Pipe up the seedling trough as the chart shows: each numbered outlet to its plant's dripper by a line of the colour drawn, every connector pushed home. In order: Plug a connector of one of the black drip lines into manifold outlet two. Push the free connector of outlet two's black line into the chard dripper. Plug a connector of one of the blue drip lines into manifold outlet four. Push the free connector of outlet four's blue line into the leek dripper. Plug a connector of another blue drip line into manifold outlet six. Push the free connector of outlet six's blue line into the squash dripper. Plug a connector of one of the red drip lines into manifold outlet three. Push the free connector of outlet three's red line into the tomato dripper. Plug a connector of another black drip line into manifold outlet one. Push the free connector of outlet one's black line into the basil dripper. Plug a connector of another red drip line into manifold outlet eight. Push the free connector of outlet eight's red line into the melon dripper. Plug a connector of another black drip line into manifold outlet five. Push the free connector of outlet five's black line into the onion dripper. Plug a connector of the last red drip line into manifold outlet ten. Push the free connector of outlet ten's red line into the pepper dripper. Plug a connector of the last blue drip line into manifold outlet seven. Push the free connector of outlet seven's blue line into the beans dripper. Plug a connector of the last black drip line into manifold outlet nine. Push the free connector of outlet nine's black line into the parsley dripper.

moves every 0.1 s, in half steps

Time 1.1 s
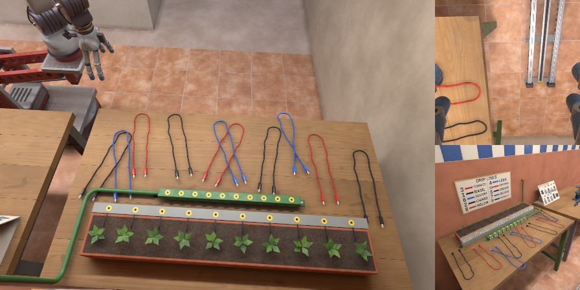C561 R389683443500600500506500600126t518426647i518574647m482574647r482426647e324592508

hold
B501500500
B504500498
B509500496
B514500494
B519500492
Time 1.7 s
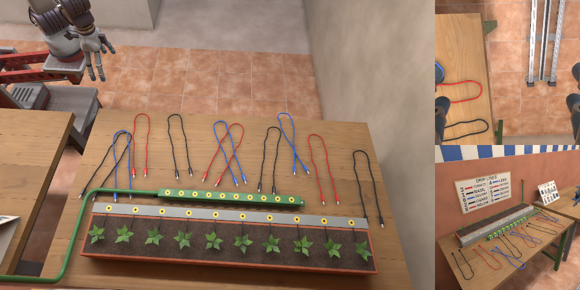C561 R391683442500600500507500600126t518426647i518574647m482574647r482426647e327592506

B524500490
B528500488
B533501487
B537501485
B542501483
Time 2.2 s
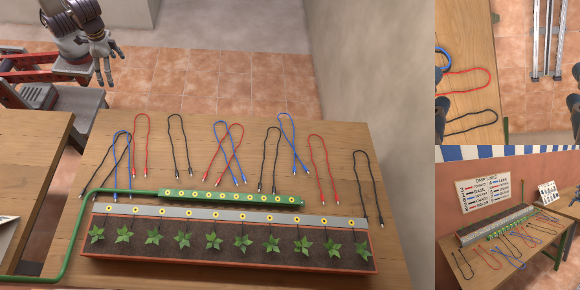C561 R402683434500600500511500599126t518426647i518574647m482574647r482426647e341592501

B545502481
B549504480
B553504478
B557505477
B561506475
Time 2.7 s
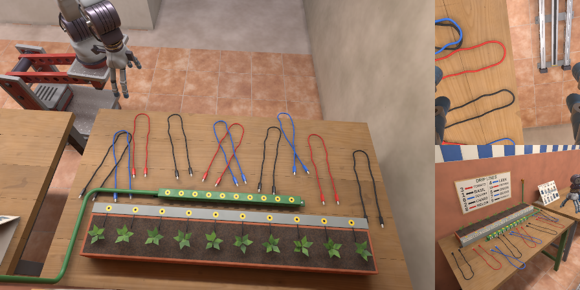C561 R420683421500600500518500598126t518426647i518574647m482574647r482426647e364592493

B564508475
B567510473
B569511472
B571512471
B573515471
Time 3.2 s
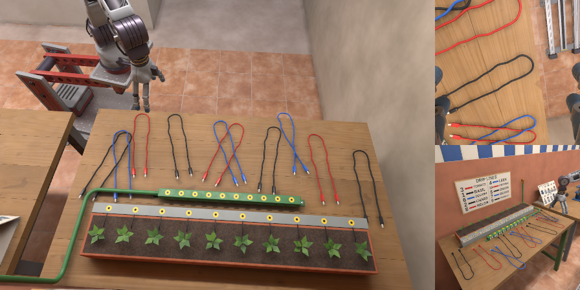C561 R443683405500600500528500596126t518426647i518574647m482574647r482426647e394592482

B574517470
B576518469
B576520468
B577523469
B577524469
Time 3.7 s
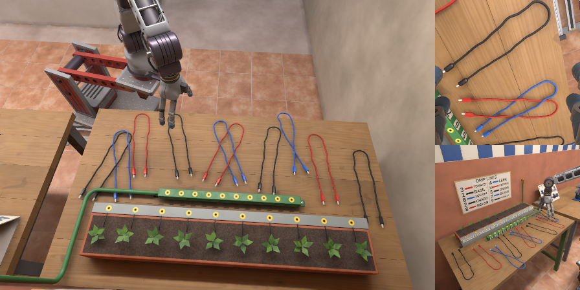C561 R468683388500600500538500593126t518426647i518574647m482574647r482426647e428592470

B577526468
B575528468
B574529469
B572530469
B571531469
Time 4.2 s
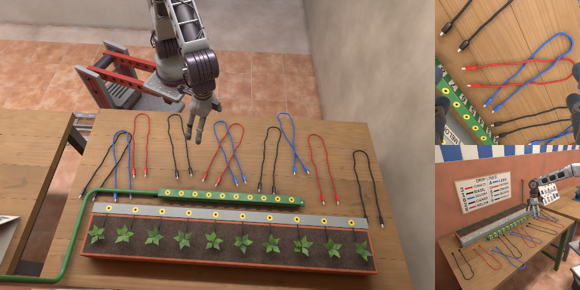C561 R493683372500600500548500588126t518426647i518574647m482574647r482426647e462592458

B569532470
B566533471
B563533472
B560533472
B557533473
